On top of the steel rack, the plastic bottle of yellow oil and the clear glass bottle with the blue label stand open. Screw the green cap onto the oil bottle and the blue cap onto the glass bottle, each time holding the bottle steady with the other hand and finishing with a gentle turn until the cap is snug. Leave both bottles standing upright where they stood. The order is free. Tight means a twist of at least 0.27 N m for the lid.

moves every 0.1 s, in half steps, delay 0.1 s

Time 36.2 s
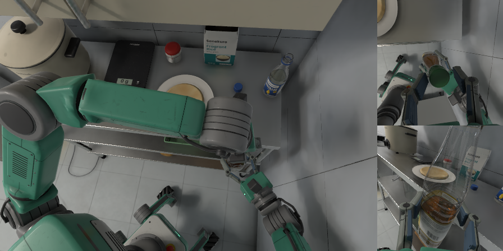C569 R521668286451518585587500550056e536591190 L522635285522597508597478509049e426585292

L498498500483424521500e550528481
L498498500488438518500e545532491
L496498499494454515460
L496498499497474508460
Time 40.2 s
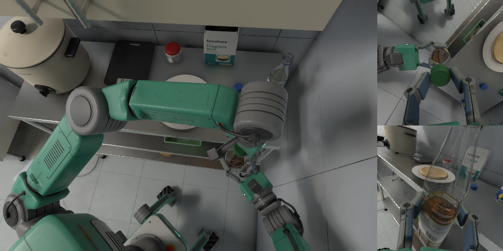C569 R521668286451518585587500550055e536591190 L522636285500600500433500574037e442606299

L496498499500522500500
L496496501502514500500e501494494
R496496499500498500490 L496498501
hold
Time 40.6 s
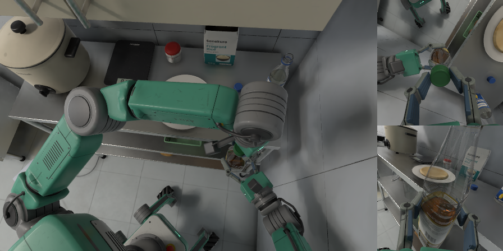C569 R521668287451518585587500550054e536591190 L522636285500600500445500584036e442605299

L496498501500502500500
R498496498
hold
hold
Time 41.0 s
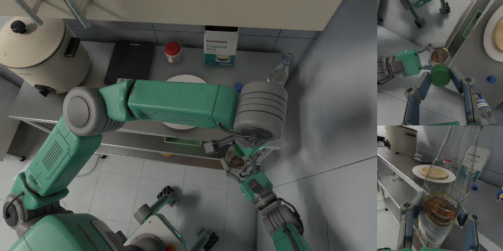C569 R521668286451518585587501550054e536591190 L522636285500600499445500584036e441605299

hold
L496496501502502500525
hold
hold
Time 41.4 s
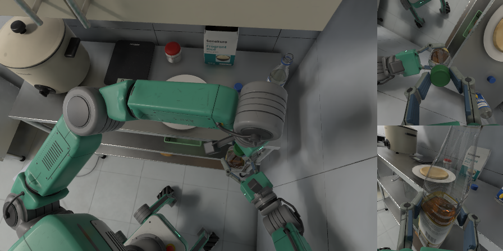C569 R521668286451518585587500550053e536591190 L522636285500600500445500584036e441605299

hold
L496498499500502500500
hold
R498496500500502500500 L496482499
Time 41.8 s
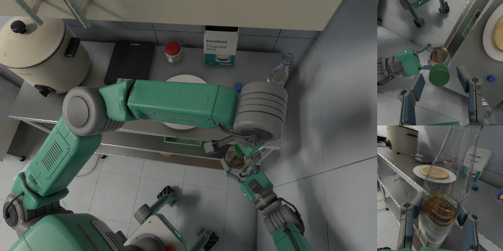C569 R521668286450517585586500551053e537591190 L522636285500600500446500584061e441605299

L498454498
R505486505500502500500 L494456501501490496500
R523470517500504500500 L489490508503472490500
R542454538502508498500 L481522519500450484500
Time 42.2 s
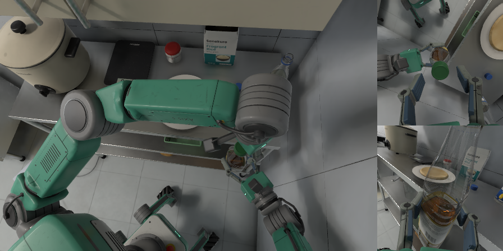C569 R521667287451517585587500550053e537590190 L522629285501600500444500583061e441602296

R556444563502512498500e495502509 L476538526495432477500
R553452585500516500500 L472544528488422471500
R537476604500520500500 L472546526478420471500
R518502607500522500500 L475542524470426476500
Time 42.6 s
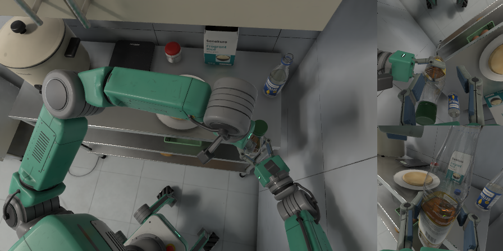C569 R533658299457517589590500543053e535591192 L518637289517599501414514548061e428602310

R503524592500520500500 L479536521469436482500e442516547
R497534565502514500500 L482526515472450488500
R497534535502508500500 L487516508478466491500
R498524512 L492510503487480496500
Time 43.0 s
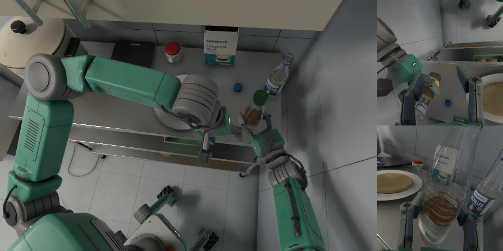C569 R535662320469517594595500531053e532599205 L513646294533594492405533498061e415605321

R498510500 L496502499494492499500
hold
hold
hold
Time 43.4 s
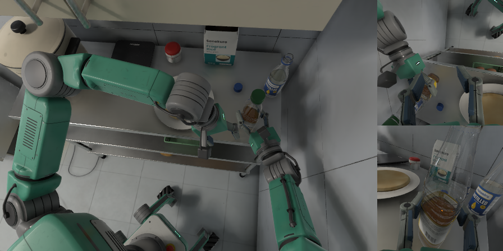C569 R535665322471517594595500530053e532602207 L512647295536593489407534487061e412606323

hold
hold
R501498496
hold
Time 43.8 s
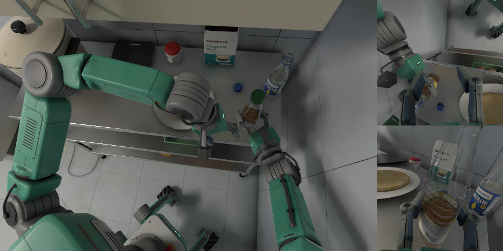C569 R535665321471517594595499530053e532602207 L512647295535593489407534487061e412606323

hold
hold
R499498496500500500535
hold
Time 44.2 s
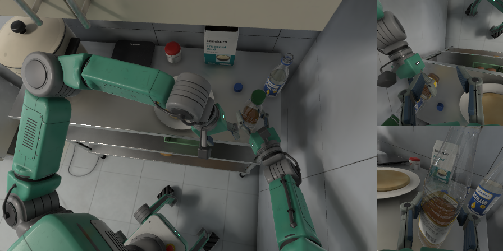C569 R535666321470516594595500530053e532602207 L512647295535593489407534487061e412606323

hold
R498498498
hold
hold
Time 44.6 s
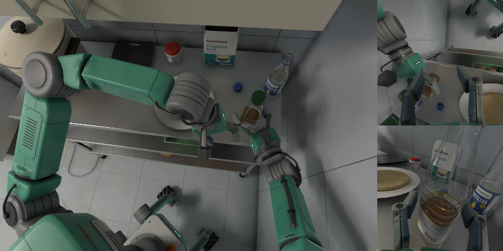C569 R535666321470516594595500530087e532602207 L512647295535593489407534487061e412606323

R502496488 L501500508498490500500
R508496471 L502506528492472497500
R515496451498502500500e518486469 L506514552485450494497
R518494433 L509520572479430493500
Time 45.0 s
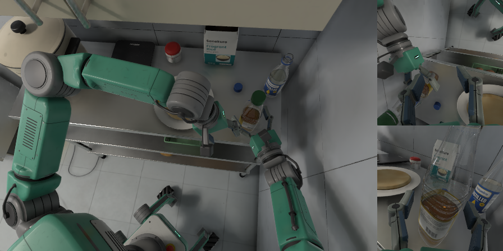C569 R536666318471516594595500530089e533601206 L513648298537592490409534477061e411606323

R527492433496506499500 L510524581476420489500
R539488452492518497500 L513526587474416488500
R547486473490530497500 L515528589473416484500
R547488491486536498500 L517530588473416482500
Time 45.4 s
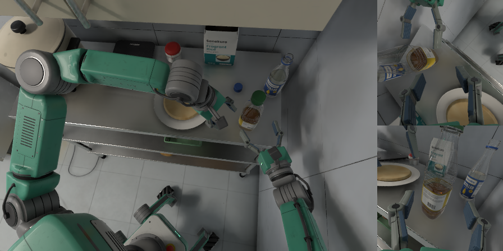C569 R542665306478520595597500523089e534594197 L515654315547588498439530426058e405608326

R547490503484540498500e431470528 L519532588475418481500
R546488507486542500500e410476546 L521532588475420479500
R544488508486540500500e419486542 L520530582477424479497
R539490506488534500500 L521526572481434481500
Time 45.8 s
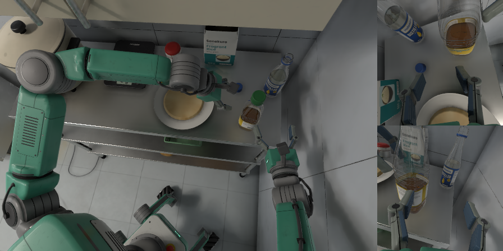C569 R553663306505531595600500494089e521587200 L520662335555582512498516401058e405610328

R533490505490528501500 L520520556487446482500
R525492502492522501500 L516516538490460487500
R514492502496514501500 L509506523495476491500
L503500508499490496500
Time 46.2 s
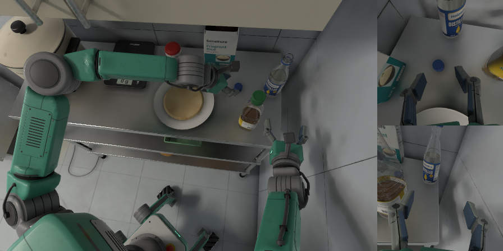C569 R560662308525538589596500473089e510585205 L524667349558578526539502408055e409610326

hold
L501496496500500500500
hold
hold
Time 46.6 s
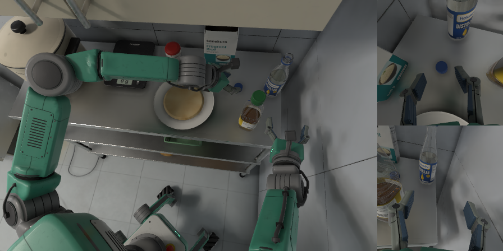C569 R561661308527539588596500471089e509585206 L524668350558577528544500410055e409610326

hold
hold
L499496496
hold
L499496496
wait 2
L508512501500494500500
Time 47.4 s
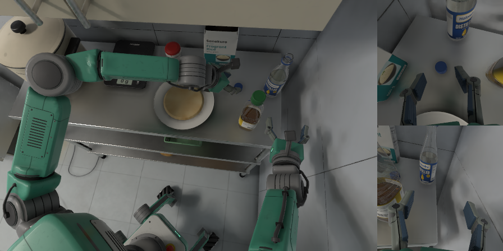C569 R561661308527539588596500471089e509585206 L524668350558577528543500410055e409610326

L519528503500488500500
L527540508500488500500
L528542510502490500500
L522536509502492500500
